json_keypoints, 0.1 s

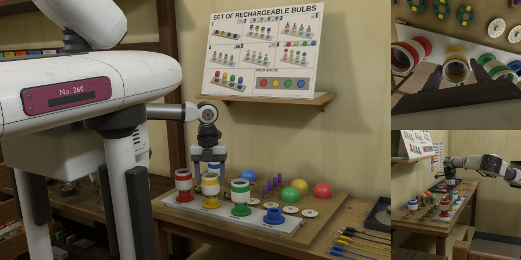R 662 52 919, 0 0 -100, 45 -89 0, 66. Base. Camera -325 -634 1378, 78 58 -23, 58 -81 -6
{"arm": {"points": [662.7, 51.7, 1039.0, 642.9, 90.5, 919.1, 681.5, 13.2, 918.9]}, "base": [0.0, 0.0, 0.000]}

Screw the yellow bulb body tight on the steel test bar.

{"arm": {"points": [662.6, 52.0, 1039.0, 627.1, 76.9, 919.1, 697.5, 26.8, 919.0]}, "base": [0.1, 0.0, 0.000]}
